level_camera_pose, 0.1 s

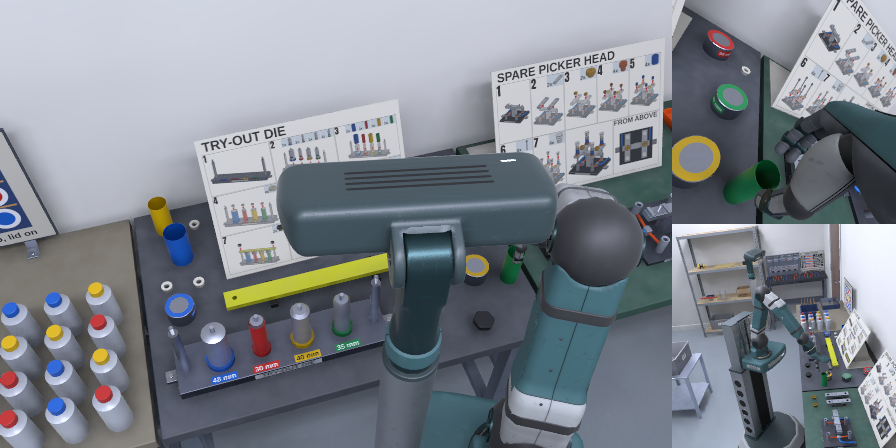R 346 1056 806, 0 100 1, 23 -1 97, 45, tips 15 17 124, 22 76 126, 4 77 125. Base. Camera 1166, -1 77 63, 100 1 0
R586764452500600501523499597045t500500500i500500500m500500500 B500500500

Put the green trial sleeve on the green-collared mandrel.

R586769452500600500523500597042t500503500i499497500m500499500
